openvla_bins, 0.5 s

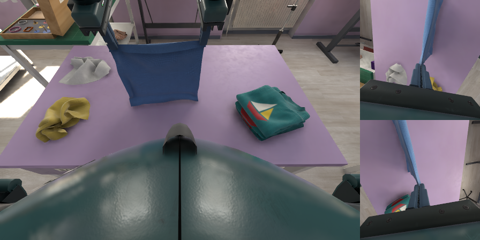R 68 -232 424, -1 32 95, -10 -94 32, 2. L -187 -214 413, 0 32 95, 0 95 -32, 2. Base. Head 0 57. Camera 1310, 0 -54 -84

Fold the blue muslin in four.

148 94 121 142 130 137 1 146 88 125 139 127 129 1 128 128 128 128 128
